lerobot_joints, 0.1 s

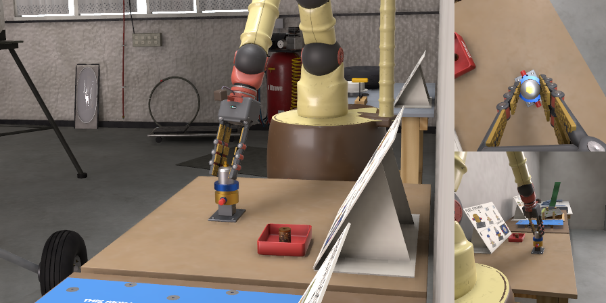R joints -11 23 18 102 -22 14 -147, 684 97 117, 40 -2 -92, -5 -100 0, 38. Torso joints 268. Camera 2122 1166 527, -79 -58 -20, -59 81 -3
{"j1.pos": -10.6, "j2.pos": 23.5, "j3.pos": 18.4, "j4.pos": 101.7, "j5.pos": -21.7, "j6.pos": 14.4, "j7.pos": -146.5, "grip.pos": 28, "t1.pos": 267.7}

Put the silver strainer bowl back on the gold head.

{"j1.pos": -10.5, "j2.pos": 23.6, "j3.pos": 18.5, "j4.pos": 101.7, "j5.pos": -21.7, "j6.pos": 14.2, "j7.pos": -146.4, "grip.pos": 53, "t1.pos": 267.5}
